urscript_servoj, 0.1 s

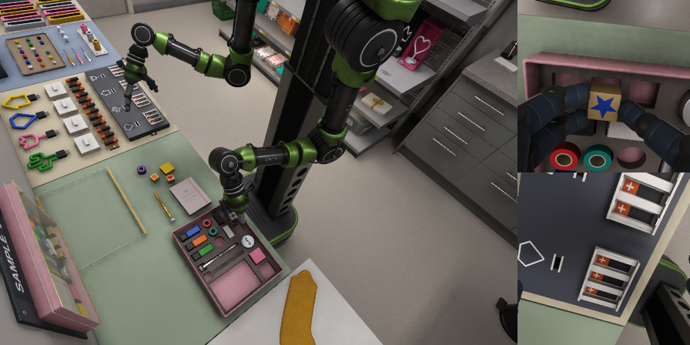R joints 32 -6 117 34 -90 124, 422 -360 958, 0 0 -100, -87 -50 0, 126, tips 0 -75 146, 12 74 147, -12 74 147. L joints -12 -16 116 -40 -109 -83, 344 232 897, -1 -1 -100, -10 100 -1, 20, tips 0 19 145, 12 -18 146, -12 -18 147. Torso joints 730. Base. Camera 612 554 1730, -43 -41 -80, -83 54 16
servoj([0.5567, -0.1097, 2.0452, 0.6013, -1.5625, 2.1726]) # right
rq_move(0) # right
set_thumb([0.000, -0.075, 0.146]) # right
set_index([0.012, 0.074, 0.147]) # right
set_middle([-0.012, 0.074, 0.147]) # right
servoj([-0.2016, -0.2785, 2.0200, -0.6903, -1.8982, -1.4540]) # left
rq_move(215) # left
set_thumb([0.000, 0.019, 0.145]) # left
set_index([0.012, -0.018, 0.146]) # left
set_middle([-0.012, -0.018, 0.147]) # left
set_torso([0.730])
set_base([0.000, 0.000, 0.0000])

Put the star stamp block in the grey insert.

servoj([-0.2000, -0.2808, 1.9801, -0.6806, -1.8638, -1.4257]) # left
rq_move(246) # left
set_thumb([0.000, 0.014, 0.144]) # left
set_index([0.012, -0.014, 0.145]) # left
set_middle([-0.012, -0.013, 0.145]) # left
set_base([0.000, 0.000, -0.0001])
